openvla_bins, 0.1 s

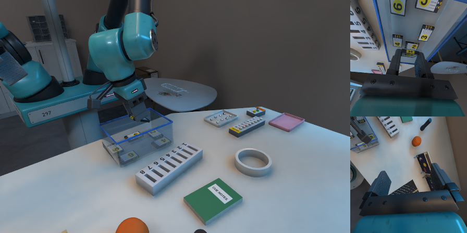R -288 -79 358, 62 76 18, 29 -1 -96, 94. L -110 -12 621, 23 79 58, -60 -35 72, 34. Camera 383, -3 -89 -45

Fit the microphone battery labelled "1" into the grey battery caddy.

128 128 128 128 128 128 255 128 127 127 127 128 129 0
